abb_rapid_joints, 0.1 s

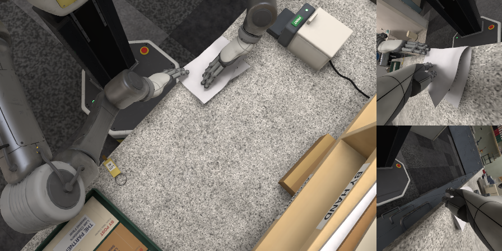R joints 74 41 -132 128 -9 -39 40, 370 -56 13, 42 -6 -90, -30 93 -21, 40, tips 30 105 101, 29 155 104, 4 166 110, -19 157 105. L joints 83 54 -136 116 -3 -7 14, 483 164 26, 49 -2 -87, 55 78 29, 39, tips 31 -105 101, 29 -155 105, 4 -165 110, -19 -156 105. Torso joints 850. Camera 623 -233 953, -15 17 -97, 75 66 -1
T_ROB_R: MoveAbsJ [74.2,40.6,-131.5,128.2,-8.8,-39.4,40.1], vmax, fine, tool0;
T_ROB_R: g_MoveTo 39.9;
T_ROB_R: Set_thumb [30.4,104.6,101.1];
T_ROB_R: Set_index [28.7,155.3,104.4];
T_ROB_R: Set_middle [4.2,166.1,109.8];
T_ROB_R: Set_ring [-19.1,156.6,105.2];
T_ROB_L: MoveAbsJ [83.1,54.4,-135.7,115.5,-2.6,-6.7,14.3], vmax, fine, tool0;
T_ROB_L: g_MoveTo 39.2;
T_ROB_L: Set_thumb [30.5,-104.9,100.8];
T_ROB_L: Set_index [28.7,-155.0,104.7];
T_ROB_L: Set_middle [4.4,-165.5,110.3];
T_ROB_L: Set_ring [-18.8,-156.3,105.4];
Set_torso [850.5];

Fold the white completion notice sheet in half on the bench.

T_ROB_R: MoveAbsJ [73.7,40.5,-131.4,127.6,-8.9,-39.2,40.0], vmax, fine, tool0;
T_ROB_R: g_MoveTo 39.7;
T_ROB_R: Set_thumb [30.4,104.6,101.2];
T_ROB_R: Set_index [28.8,154.5,104.0];
T_ROB_R: Set_middle [4.3,166.0,109.9];
T_ROB_R: Set_ring [-19.2,157.0,104.9];
T_ROB_L: MoveAbsJ [83.1,54.3,-135.7,115.5,-2.6,-6.8,14.3], vmax, fine, tool0;
T_ROB_L: Set_thumb [30.0,-104.1,100.6];
T_ROB_L: Set_index [29.1,-154.6,104.2];
T_ROB_L: Set_middle [4.4,-165.4,110.4];
